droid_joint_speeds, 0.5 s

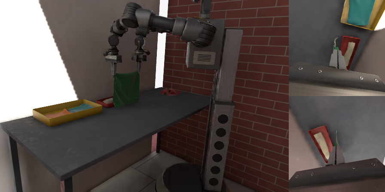R joints 107 20 -110 113 -69 9 122, 478 -135 256, 2 3 -100, -86 50 0, 2. L joints 104 4 -115 71 -70 23 38, 601 75 255, -1 -3 -100, 86 -50 0, 2. Torso joints 803. Base. Camera 178 1352 448, 16 -96 -25, -98 -17 4

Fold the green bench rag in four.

[-0.09, -0.12, -0.01, 0.21, 0.05, -0.18, 0.31, 1.00, -0.07, 0.23, 0.08, 0.48, 0.04, -0.26, 0.23, 1.00, 0.001, 0.000, 0.000, 0.000]
